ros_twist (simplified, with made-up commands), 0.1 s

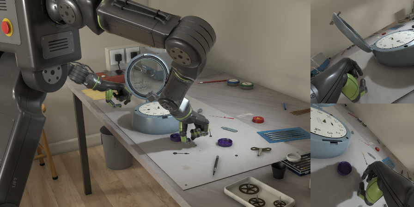R 333 -357 12, 4 2 -100, 99 -10 4, 2, tips 17 35 106, 18 59 108, 6 44 74, -9 41 66, -22 39 59. L 449 45 26, 16 -34 -93, -83 47 -31, 3, tips 17 -34 107, 18 -60 107, 6 -43 74, -10 -40 66, -21 -39 59. Base. Camera -638 -989 554, 74 59 -33, 61 -79 -4

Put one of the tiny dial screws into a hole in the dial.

right_twist: {linear: {x: -0.001, y: -0.008, z: 0.003}, angular: {x: -0.01, y: 0.04, z: 0.73}}
right_gripper: {position: 0.002}
right_thumb: {thumb_x: 0.000, thumb_y: 0.000, thumb_z: 0.000}
right_index: {index_x: 0.000, index_y: 0.000, index_z: 0.000}
right_middle: {middle_x: 0.000, middle_y: 0.000, middle_z: 0.000}
right_ring: {ring_x: 0.000, ring_y: 0.000, ring_z: 0.000}
right_little: {little_x: 0.000, little_y: 0.000, little_z: 0.000}
left_twist: {linear: {x: 0.000, y: 0.000, z: 0.000}, angular: {x: 0.00, y: 0.00, z: 0.00}}
left_gripper: {position: 0.003}
left_thumb: {thumb_x: 0.000, thumb_y: 0.000, thumb_z: 0.000}
left_index: {index_x: 0.000, index_y: 0.000, index_z: 0.000}
left_middle: {middle_x: 0.000, middle_y: 0.000, middle_z: 0.000}
left_ring: {ring_x: 0.000, ring_y: 0.000, ring_z: 0.000}
left_little: {little_x: 0.000, little_y: 0.000, little_z: 0.000}
cmd_vel: {linear: {x: 0.000, y: 0.000}, angular: {z: 0.00}}
